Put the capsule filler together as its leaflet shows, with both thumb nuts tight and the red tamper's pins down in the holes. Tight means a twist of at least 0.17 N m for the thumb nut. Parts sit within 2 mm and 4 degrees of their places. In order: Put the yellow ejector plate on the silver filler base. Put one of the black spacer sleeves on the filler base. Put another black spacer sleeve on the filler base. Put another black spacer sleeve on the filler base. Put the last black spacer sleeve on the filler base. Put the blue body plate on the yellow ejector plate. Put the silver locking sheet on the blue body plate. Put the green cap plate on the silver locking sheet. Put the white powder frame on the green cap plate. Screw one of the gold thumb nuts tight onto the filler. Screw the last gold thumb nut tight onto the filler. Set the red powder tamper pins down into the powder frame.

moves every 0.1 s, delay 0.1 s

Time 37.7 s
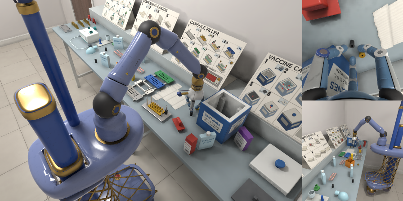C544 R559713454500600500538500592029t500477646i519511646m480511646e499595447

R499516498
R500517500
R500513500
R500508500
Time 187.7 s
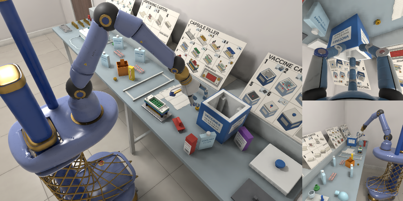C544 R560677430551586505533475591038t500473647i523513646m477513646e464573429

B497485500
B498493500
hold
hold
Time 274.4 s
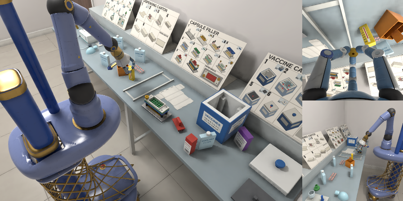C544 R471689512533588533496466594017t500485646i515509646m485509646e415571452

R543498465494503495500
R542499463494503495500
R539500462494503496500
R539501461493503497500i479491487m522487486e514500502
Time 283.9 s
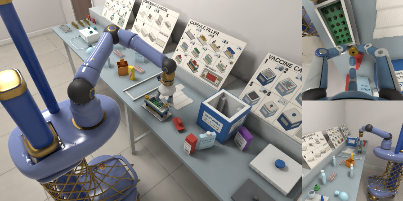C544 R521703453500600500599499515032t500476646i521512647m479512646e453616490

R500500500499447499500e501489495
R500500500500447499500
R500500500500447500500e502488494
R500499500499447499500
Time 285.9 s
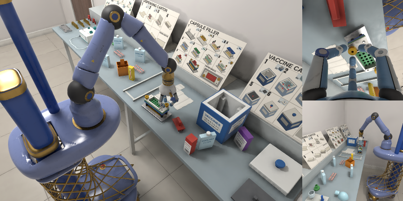C544 R521703453500600499405501530032t500476646i521512647m479512646e462583457

Rt500510500m509495500
R500500501500501500500t500504500i495497500m504498500e502497495
Rt500502500i495497500m500501500e503497493
R500501499501505500500t500505498i494497497m507496497
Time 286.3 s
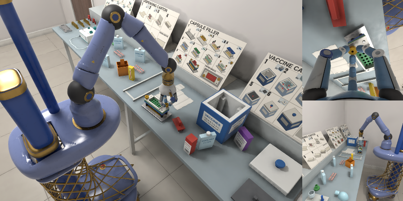C544 R522703453500600499405501531020t500482647i515509647m483510647e463582455

R500501500501524500500t500506497i494496496m509495496e502498494
R500501500500544500500t500506497m509494496
R499501500501553501500t500506498i494498497m507494497
R499501500501555501500t500504499m506493497
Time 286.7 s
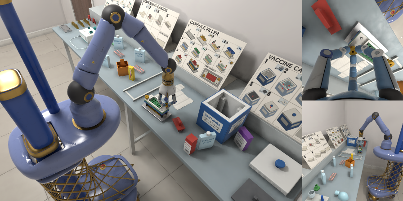C544 R521703453501600500436501577015t500485645i514506645m487509646e463582456

R500502500501555501500i494500498e495509519
R500502501501554501500i495500499
R500502501500554501500
R500503500500554501500i496499498m506496497e494513520
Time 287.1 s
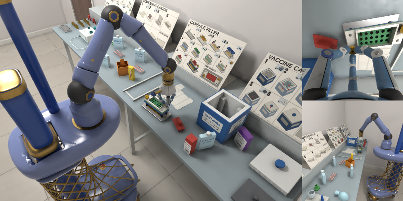C544 R521703453500600500514500599013t500486646i513507645m487508646e460586463

R499503500501554500500
R499503500501555500500t500504498i494498497m507495496e495514519
R499503501501555501500t500505498i493497497m508495496
R499503501500554501500t500506498i492496497m508494496e496517520
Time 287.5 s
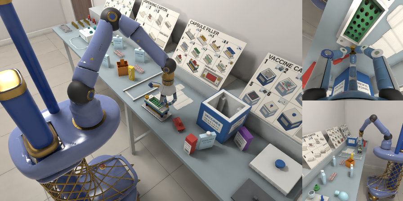C544 R522703453501600500583499556012t500487645i513506645m488508645e457591471

R499503501501554501500t500506498i491496496m509493495
R499504501501554501500t500505498i490495495m510492495e496518517
R499504501501554501500t500505497i489495494m511492494e496520517
R499504501500554501500t500506497i487494493m512491493e497519516
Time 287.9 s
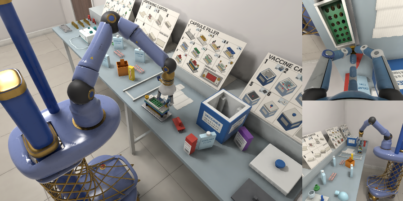C544 R522702453501600500597499476011t500489644i513506645m488509645e455598478

R499504501501554501500t500507496m513490492e498517514
R499504501501555501500t500508496i485493492m514490492e497517513
R498504501501555501500t500509495i484492491m515489491e497518512
R498504501500554501500i483492490m516489490e497518512
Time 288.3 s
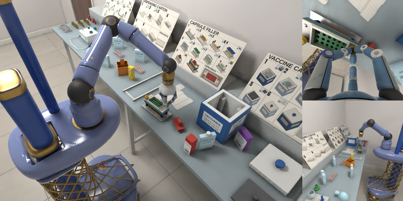C544 R522702453501600500548499412011t500489644i514506645m489509645e454605483

R498504501500554501500t500510494i482492489m517488489e498517511
R498504501501555501500t500511494i481491489e499517510
R498504501501554501500t500512493i480491488m518487488e499516508
R498504502501554502500t500513493i479491487m519487487e499516508
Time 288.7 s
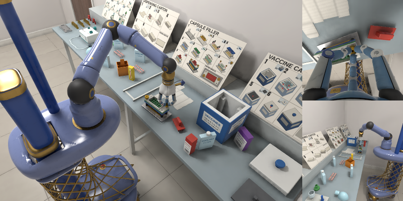C544 R522702452501600499467500405011t500489645i514505645m489508645e453611487

R498504502501554502500t500514492i478490486m520486486e499516508
R498504502501555501500t500515491i477490485m521486485e499515507
R498504502501554501500e499514506
R498504502501555501500e499515506
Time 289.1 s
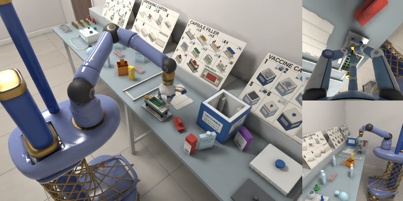C544 R522702452501600500408501460011t500488645i515504645m490508645e452617490

R498504502501554502500i477491486e500517506
R498504502501550502500m520487485e499519507
R498504502500531501500
R498504501500511501500
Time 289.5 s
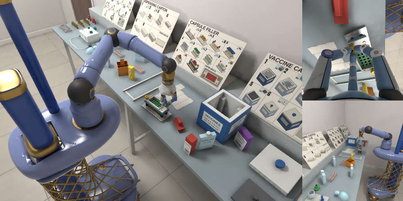C544 R522702452501600499404502527011t500488645i514503645m490507645e451623492

hold
Ri476491485m521487484
Ri477491485
Rt500510495i484494491m514491490
R498504501500495501500t500498499i497502498m501499497
R498504501500475501500t500489502i506507502m491504501
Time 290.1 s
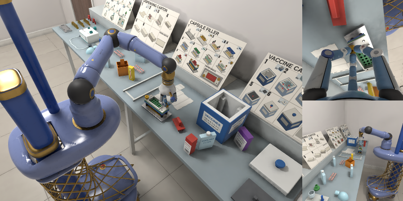C544 R522702452501600499404501528011t500487645i514504645m489507645e452623492

R499504502500455500500t500488502i508509502m489506501e502494497
R499503502500446500500t500487503i510510503e501493497
R500503502500444500500t500486504i505505501m495503501
R501502501500443500500t500488503i501501500e502490496
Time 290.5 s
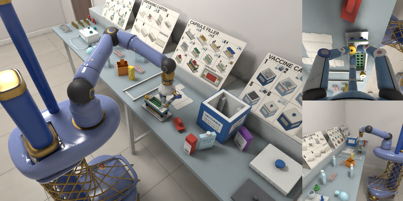C544 R521703453500600499407500464032t500477646i521512647m479512646e452619491

R501499500500444499500t500499501
R500500500500446499500t500503500e501489495
R500499499500445500500t500505499
R500499499499445500500e501487494
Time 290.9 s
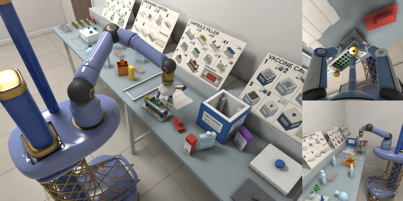C544 R521703453500600500465500406035t500473647i522512647m479512646e453614488

R500500500500446499500
R500500500500446499500e502487493
R501499499500446499500
R500500500500445499500e503487491
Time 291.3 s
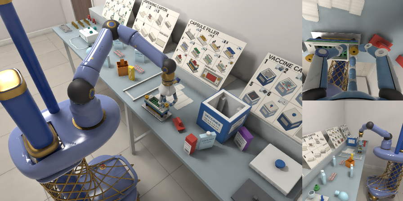C544 R521703453500600500546499411034t500475646i521512647m479512646e454607485

R500500500499446499500
R500499500499446499500
R501499500499446500500e504485489
R501500499499445500500
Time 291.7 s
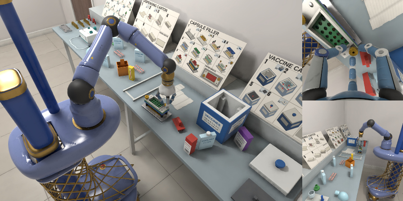C544 R521703453501600500597499474034t500475646i521512647m479512646e455601480

R500500499500445499500e504486487
R500499500500446499500
R500499500499446500500
R500499500499445500500e505486485
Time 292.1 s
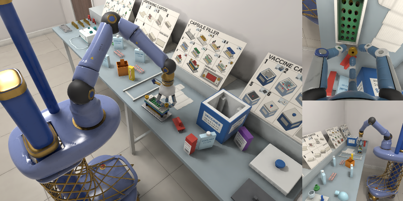C544 R521703453501600500584499554034t500475646i521512647m479512646e457594474

R500499499499445499500
R500500499499446499500e505487484
R501500500499446500500
R501499500499446500500e506489484
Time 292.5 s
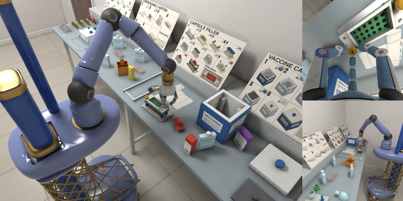C544 R521703453501600500516500599034t500475646i521512647m479512646e459588467

R500499499500446499500
R500500499500446499500e505490483
R500500499499446499500
R500500500499445500500
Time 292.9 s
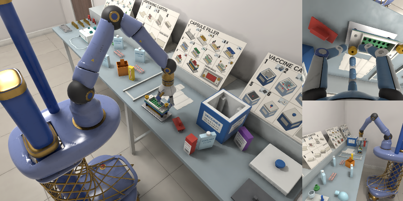C544 R521703453501600500438500578034t500475646i521512647m479512646e462584459

R500499499499450500500e510488470
R501499499499469499500
hold
R499500501500499500500
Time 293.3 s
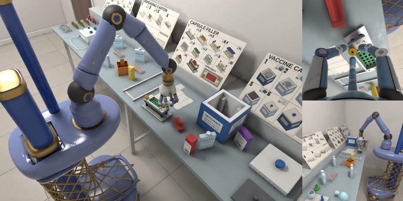C544 R522703453501600500405501530034t500475646i521512647m479512646e465581451

hold
Rt500502500i498499500m502499500
Rt500508500i493496500m507496500e502499496
R500500500500501500500t500504500i497498500m503498500
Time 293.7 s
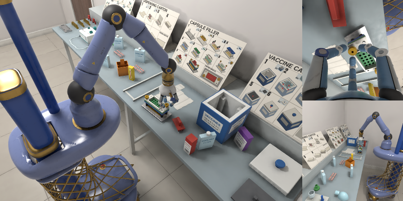C544 R521703453501600500405501530032t500476646i521512647m479512646e465580450

Rt500507497i491494496m509495496e502498495
R500500500500501500500t500515493i480489489m519489489
R500500499500502500500t500521489i474485483m526485483
R500500500500505500500t500512495i484491491m517490490e502499495
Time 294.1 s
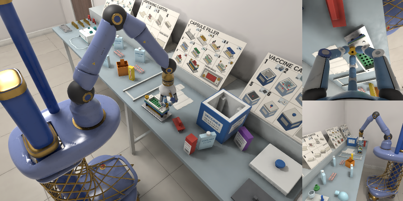C544 R521703453500600500405501532011t500488643i512506644m486507644e465580449

R501501500500524500500i484492490m518491490e501500498
R501501500501544500500t500510495i483491489m518490489
R500502500501553500500t500511494i482490488m519489488
R500502500501555501500i480490487m520489487e495507519
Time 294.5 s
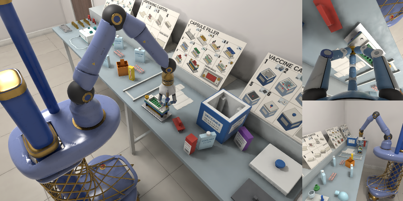C544 R521703453501600500428501570011t500488643i512506644m487507644e464580451

R500502500501555501500t500512493i479490486m521488486
R500502500501555500500t500513492i479489485m522487485
R500502500501555500500t500514492i477489484m522487484e495510519
R500503500501555501500i477488483m523486483
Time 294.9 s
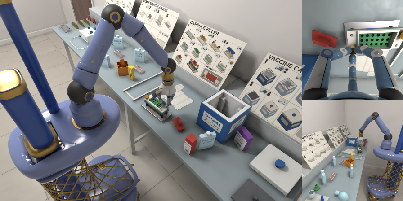C544 R521703453501600500504500600011t500488643i513506644m487508645e462583459

R500503500501555501500t500515491i476488482m524486482e495512520
R500503500501556501500t500516490i475487481m525485481
R499503500501555500500
R499503500501555500500e494514520
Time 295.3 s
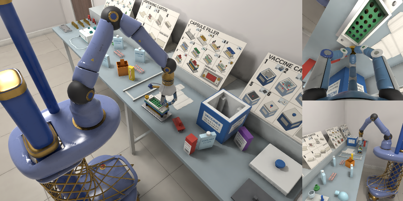C544 R521703453501600499576500564011t500488643i513506644m488508645e459588466

R499503501501555501500
R499503501501555501500
R499503501501555501500e495516518
R498503501501555501500
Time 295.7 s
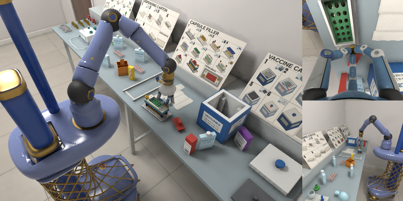C544 R522703453501600500599499487011t500488643i513505645m488508644e457594474

R498503501501555501500e495517517
R498503501501556501500
R498503501500555501500
R498503502500555501500e496518514
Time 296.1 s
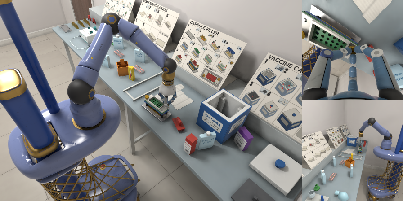C544 R522703453501600499557499418011t500488643i514505645m488508644e455601480

R498503502501555501500
R497503502501555501500e497518512
R497503502501555501500
R497503502501555501500e498517510
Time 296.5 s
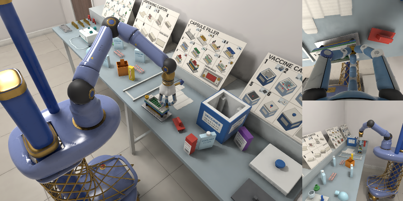C544 R522703452501600499478499403011t500488643i514505645m489508644e453607485

R498503502501555501500
R498503502501555501500e499516508
R498503502501555501500
R498503503501555502500e499515507
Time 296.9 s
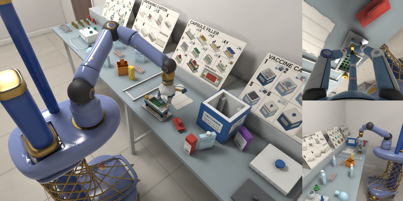C544 R522703452501600499413501451011t500487644i514504644m489507644e452614489

R498503502501555502500e499521509
R498503502501551501500e499520508
R498503502501531501500
R498503502501511501500
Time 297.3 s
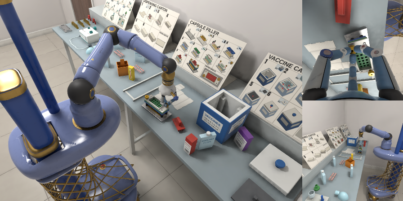C544 R522703452501600499403501524011t500487644i514504644m489507644e452620491

hold
hold
hold
R498503502500496501500t500511494i480493488m516490488
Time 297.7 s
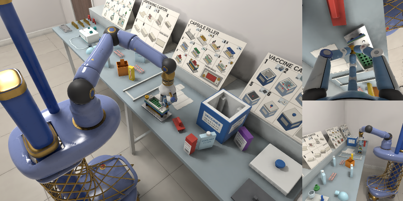C544 R522703452501600499404501529011t500487644i514504644m489507644e452620491

R498503502500478501500t500499500i495501498m502498498e501498499
R498503502500458500500t500490503i506507502m491505502
R499503502500450500500t500488503i508509502m489506502e501491496
R499503502500448500500t500487504i510510503m489507503
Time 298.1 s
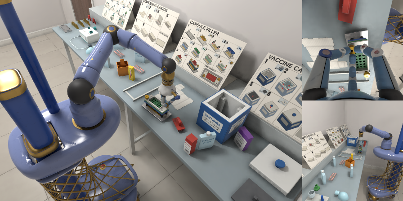C544 R521703452501600499403501478020t500484643i517508645m483509645e452617490

R500503502500448500500t500486505i506506502m495503502e502490495
R501502501500448500500t500487505i502502501m499501501
R501500500500448500500t500499500i499500500e503489494
R500499499500448500500t500504499
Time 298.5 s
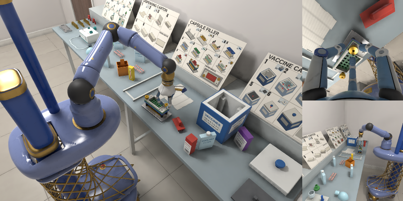C544 R521704453500600499448500415037t500470648i522513647m479512647e453612488

R500499500500449499500i499499500e501488494
R500499500499449499500
R500500501499449499500
R500500500500449499500e502486491
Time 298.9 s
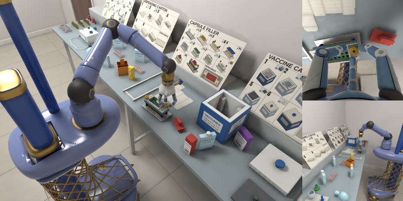C544 R521704453501600499523499403033t500475647i521512647m479512647e453606484

R500500499500449500500
R500499499499449500500
R501499500499449499500e503486489
R500500500500449499500
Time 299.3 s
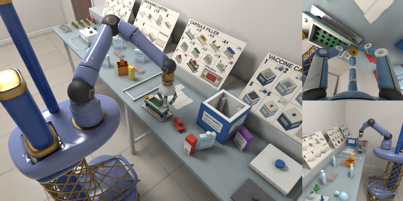C544 R521704453501600499585499447033t500475647i521512647m479512647e455600480

R500500500500449500500e504487488
R500499499499449500500
R500499500499449499500
R500499500499449499500e505487486
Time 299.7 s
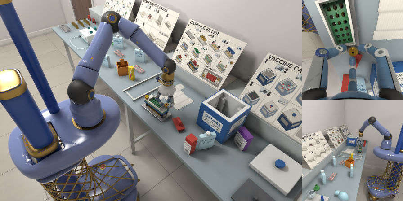C544 R521704453501600500597499523033t500475647i521512647m479512647e457593473

R501500499499450500500
R501500500499449500500
R500499499500449499500e505489484
R500499499500449499500
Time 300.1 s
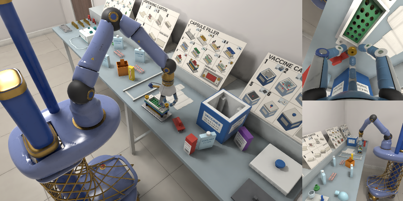C544 R521704453501600500553499585033t500475647i521512647m479512647e459588467

R500500500499449500500
R500499500499449500500
R500499499499449499500e505492485
R500499499499449499500
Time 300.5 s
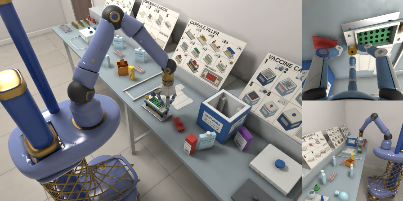C544 R521704453501600500478500598033t500475647i521512647m479512647e462584459

R500500500499449500500
R501500499499450500500
R501499499499449499500
R500499499499453499500e507493479
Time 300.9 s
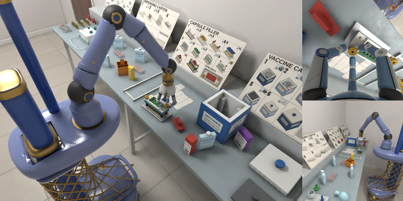C544 R521704453500600500416500554033t500475647i521512647m479512647e465581452

R500499500499471500500
R500500500500490500500
hold
hold
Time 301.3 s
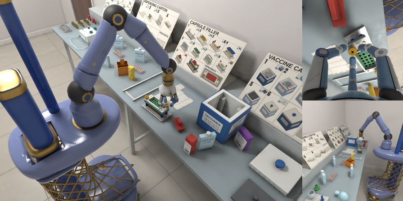C544 R521704453500600500404501529033t500475647i521512647m479512647e466579448

R500500500500501500500t500504500i497498500m503498500e501500496
R500500500500502500500t500506500i495497500m505497500e502499495
Rt500506500e501499496
R500499500500501500500t500506500i495497500m505497500
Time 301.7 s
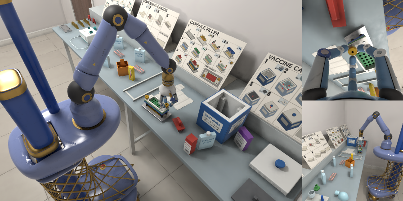C544 R521704453501600500405501531024t500480647i518510647m482510647e467579446

R500500500500501500500t500506500i495497500m505497500
R500500500500505500500t500505498i495497497m506497497
R500500500500524500500t500510494i487493492m514492492
R499501500501544501500t500516491i480489487m521487486
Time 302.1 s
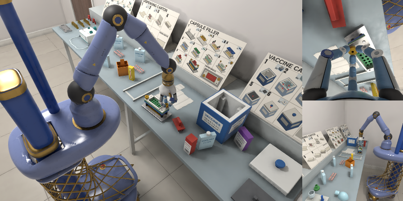C544 R521704453501600499411501546017t500484646i514507646m485510647e466579448

R499501500501553501500t500511494i485493492m516489490
R501502500501555500500t500503498i491497496m508494495
R500502500501555500500t500504498i490496495m510493495e495507518
R500503500501554500500t500505497i489496494m511493493
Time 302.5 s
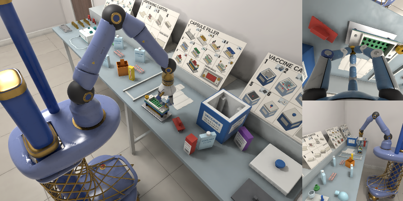C544 R521703453501600500473500596011t500488644i513505645m488508645e464581454

R500503500501554501500t500506497i488495494m512492493
R500503500501555501500t500507497i487495493m513492492e495511520
R500503500500555501500t500508496i486494492m514491491
R499503500500555501500t500509496i484494491m515490491
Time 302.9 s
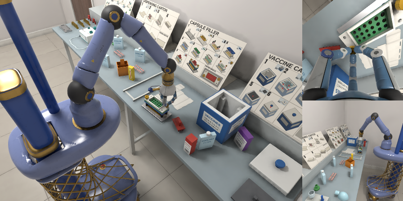C544 R521703453501600500553500585011t500488644i513505645m488508645e461585462

R499503500501555501500t500509495i484493490m516490490e495512519
R499503500501554501500t500510495i483492490m517489489
R499503501501554501500t500511494i482492488m517488488
R499503501501555501500i481491488m518488488e494516520
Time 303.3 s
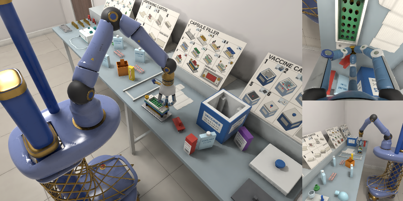C544 R522703453501600500598499518011t500489644i513505645m488509645e459590469

R498503501501555501500t500512493i480491487m519487487
R498503501500555501500t500513493i479490486m520487486
R498503501501555501500t500514492i478489485m521486485e496517517
R498503501501554501500i477489484m522485484
